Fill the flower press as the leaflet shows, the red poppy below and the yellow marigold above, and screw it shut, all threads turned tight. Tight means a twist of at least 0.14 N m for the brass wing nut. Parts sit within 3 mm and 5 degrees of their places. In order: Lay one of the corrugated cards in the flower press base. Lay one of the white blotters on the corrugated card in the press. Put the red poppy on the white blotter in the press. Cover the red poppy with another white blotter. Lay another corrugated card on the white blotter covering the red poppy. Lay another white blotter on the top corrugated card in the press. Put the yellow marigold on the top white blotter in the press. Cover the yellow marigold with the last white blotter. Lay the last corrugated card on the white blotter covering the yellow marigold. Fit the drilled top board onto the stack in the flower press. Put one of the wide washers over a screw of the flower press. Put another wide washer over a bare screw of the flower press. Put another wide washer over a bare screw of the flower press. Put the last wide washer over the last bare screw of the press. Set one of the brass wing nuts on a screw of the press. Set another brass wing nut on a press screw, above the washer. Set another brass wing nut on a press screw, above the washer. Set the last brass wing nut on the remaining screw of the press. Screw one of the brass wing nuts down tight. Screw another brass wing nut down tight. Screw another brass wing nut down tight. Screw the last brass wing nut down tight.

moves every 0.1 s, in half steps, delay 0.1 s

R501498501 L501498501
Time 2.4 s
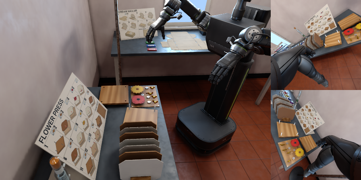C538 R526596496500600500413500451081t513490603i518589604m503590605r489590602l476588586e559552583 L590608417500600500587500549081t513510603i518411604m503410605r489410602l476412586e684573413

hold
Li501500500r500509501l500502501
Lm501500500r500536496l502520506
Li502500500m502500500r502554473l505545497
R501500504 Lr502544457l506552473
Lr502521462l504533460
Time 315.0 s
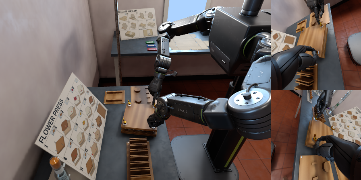C538 R527663446506599509447511416000t528566580i522596600m505534554r492531549l482531546e546598534 L524659383518596477559471424000t528434579i524408602m504467554r492468550l482469546e566572323

R519502494i501493503
R518502490i502493503
R515500487i502494502 Li499501500
R512500484i503496501
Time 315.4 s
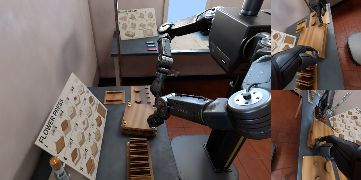C538 R529663445506599509447511416000t528566580i521590603m505534554r492531549l482531546e546599534 L524659383518596477559471424000t528434579i524408602m504467554r492468550l482469546e566572323

R510500481i503497501
R506500479i504498501
R503500479i505502499 Li500500501
R498500480i504505498
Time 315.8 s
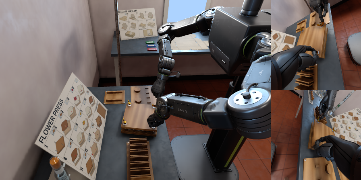C538 R530663443506599509447511416000t528566580i523584605m505534554r492531549l482531546e546600532 L524659383518596477559471425000t528434579i524408602m504467554r492468550l482469546e566572323

R494500481i504506498 Li500501501
R488502484i502507498
R485502486i502507497 Li500501500
R484502488i501507497
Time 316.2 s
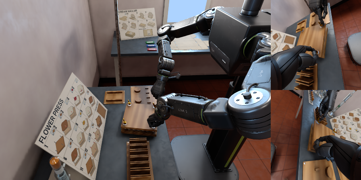C538 R530663440506599509447511416000t528566580i526587604m505534554r492531549l482531546e545601530 L524659383518596477559471425000t528434579i524408602m504467554r492468550l482469546e566572323

R482502492i501507497
R480502496e492492494
R479502500i500505498e492490497
R481502503i499505498
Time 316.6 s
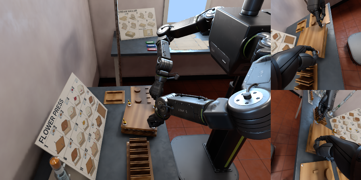C538 R527663439506599509447511416000t528566580i528591602m505534554r492531549l482531546e543600528 L524659383518596477559471425000t528434579i524407601m504467554r492468550l482469546e566572323

R481502506 Li500502501
R482502510i498503499
R484502512i497503499
R489502515 Li500502502
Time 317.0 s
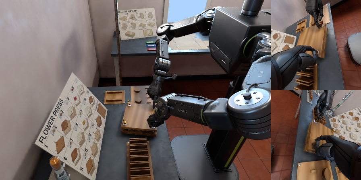C538 R524664440506599509447511416000t528566580i528595600m505534554r492531549l482531546e543599528 L524659383518596477559471425000t528434579i524408602m504467554r492468550l482469546e566572323

R492500515i496501500
R495500515i496501500
R496500514i495500501 Li499501501
Ri496498501
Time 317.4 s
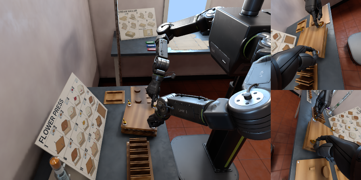C538 R523663442506599509447511416000t528566580i525598599m505534554r492531549l482531546e543598530 L524659383518596477559471425000t528434579i524408603m504467554r492468550l482469546e566572323

Ri497497502 Li499502501
Ri499495502 Li499501500
Ri499495503
Ri499494503 Li500500499
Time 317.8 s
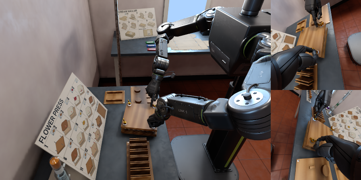C538 R523663443506599509447511416000t528566580i522598600m505534554r492531549l482531546e544598531 L524659383518596477559471425000t528434579i524408603m504467554r492468550l482469546e566572323

Ri500494503 Li500500499
Ri500493502 Li500500498
Ri501494502 Li500499498
hold
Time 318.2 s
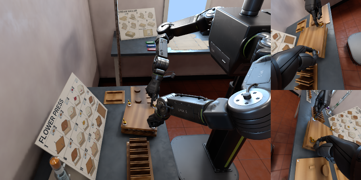C538 R523663443506599509447511416000t528566580i522594602m505534554r492531549l482531546e544598531 L524659383518596477559471425000t528434579i524408603m504467554r492468550l482469546e566572323

Ri502495501 Li499501498
Li499502499
Ri502495501
hold
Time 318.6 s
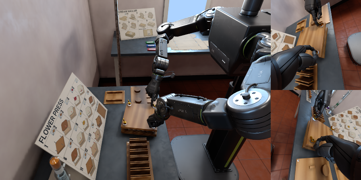C538 R523664443506599509447511416000t528566580i523591602m505534554r492531549l482531546e544598531 L523659383518596477559471425000t528434579i524408599m504467554r492468550l482469546e566572323

R501500501
R502502506 Li499502502
R504502510i500499500
R505502512i500499500 Li499502503
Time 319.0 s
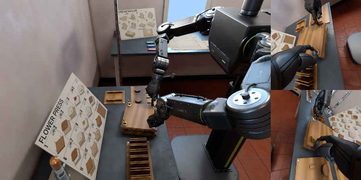C538 R523664444506599509447511416000t528566580i525590602m505534554r492531549l482531546e544598531 L524659383518595477559470425000t528434579i524407599m504467554r492468550l482469546e565572323

R505502512i500499501
R505500509 Li499502503
Li499503503
hold
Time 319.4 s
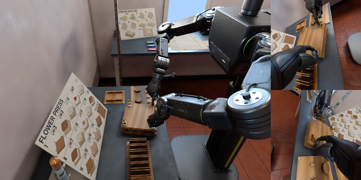C538 R524664445506599509447511416000t528566580i525593602m505534554r492531549l482531546e545598532 L524659383518596477559471425000t528434579i524407600m504467554r492468550l482469546e566572323

R500502500 Li499505503
Ri499497501 Li499504502
Li499503502
Li499502502
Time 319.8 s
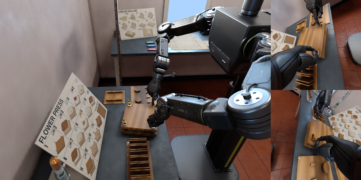C538 R524664445506599509447511416000t528566580i524592602m505534554r492531549l482531546e545598533 L524659383518596477559471424000t528434579i524408602m504467554r492468550l482469546e566572323

Ri500497501
Li499501501
Li499502501
hold
Li500501500
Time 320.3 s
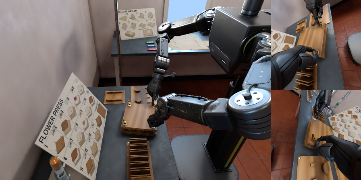C538 R524664445506599509447511416000t528566580i524592602m505534554r492531549l482531546e545598533 L524659383518596477559471424000t528434579i524408603m504467554r492468550l482469546e566572323

hold
hold
R497500500
R496500498
R496496498 Li499501500
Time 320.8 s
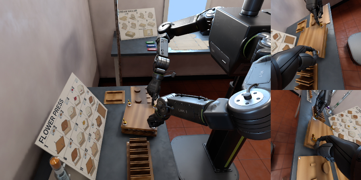C538 R524664445506599509447511416000t528566580i524592602m505534554r492531549l482531546e545598533 L524659383518596477559471424000t528434579i524408603m504467554r492468550l482469546e566572323

R497486497
R500474497i500498501 Li500501499
R509468495
R520470493 Li499502500
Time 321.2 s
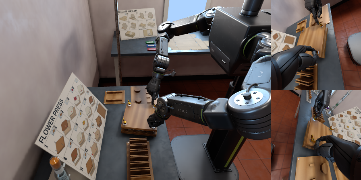C538 R524661445506599509447511416000t528566580i524590603m505534554r492531549l482531546e544597532 L524659383518596477559471424000t528434579i524408601m504467554r492468550l482469546e566572323

R533482489i501500500 Li499503500
R539496487i500501499 Li499503501
R535514488i500502499 Li499502501
R525526492i500502499
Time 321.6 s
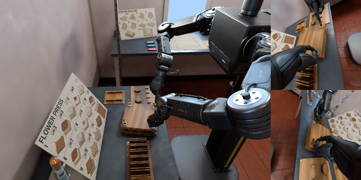C538 R529659443506599509447511416000t528566580i524590603m505534554r492531549l482531546e544597532 L523659383518596477559471425000t528434579i524408600m504467554r492468550l482469546e566572323

R514530495 Li499501502
R506528498i500501500 Li499502502
R501518499
Li499504502
